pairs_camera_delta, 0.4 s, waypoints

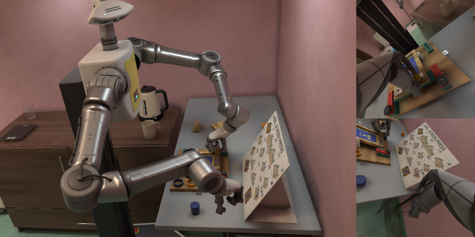R 171 304 1070, 11 89 45, 75 -37 54, 17, tips 16 27 122, 17 75 123, 7 47 80, -11 43 71. L 188 163 1507, 11 89 44, 99 -5 -15, 8, tips 17 -34 122, 18 -69 123, 7 -49 68, -11 -47 60. Base. Camera 922, -11 -89 -45

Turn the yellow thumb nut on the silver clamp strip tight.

R: position x=+0 y=+0 z=+0 thumb thumb_x=+1 thumb_y=+1 thumb_z=+0 index index_x=+0 index_y=+0 index_z=+0 middle middle_x=+0 middle_y=+0 middle_z=+0 ring ring_x=+0 ring_y=+0 ring_z=+0 | L: position x=-2 y=+0 z=-1 rotation rx=+6.7 ry=+47.2 rz=+23.4 grip=-8 thumb thumb_x=+1 thumb_y=-13 thumb_z=-4 index index_x=+3 index_y=+14 index_z=-6 middle middle_x=+0 middle_y=+1 middle_z=+1 ring ring_x=+0 ring_y=+1 ring_z=+0 | base forward=+0 left=+0 turn_left=+0.0
